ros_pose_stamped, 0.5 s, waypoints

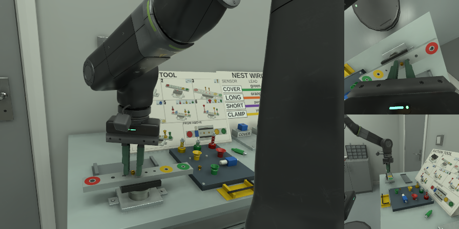R 480 83 84, 0 0 -100, 38 92 0, 18. Base. Camera 18 194 364, 88 -38 -29, -37 -92 7
pose: {position: {x: 0.4796, y: 0.0834, z: 0.0836}, orientation: {x: 0.194, y: 0.981, z: 0.001, w: 0.002}}
gripper: {position: 0.0176}
base: {forward: 0.0000, left: 0.0000, turn_left: 0.000}

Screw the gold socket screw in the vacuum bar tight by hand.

pose: {position: {x: 0.4806, y: 0.0814, z: 0.0837}, orientation: {x: -0.397, y: 0.918, z: -0.002, w: 0.001}}
base: {forward: 0.0001, left: -0.0001, turn_left: 0.000}
